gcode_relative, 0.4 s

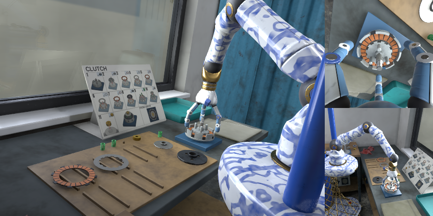R 592 -25 86, 1 0 -100, 84 55 1, 126, tips 0 -71 147, 61 35 147, -61 35 147. Base. Camera -345 534 426, 90 -36 -27, -33 -93 13

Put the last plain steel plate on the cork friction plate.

G91 G1 X-16.3 Y36.6 Z46.0 A0.0 B0.0 C0.0 S125.7
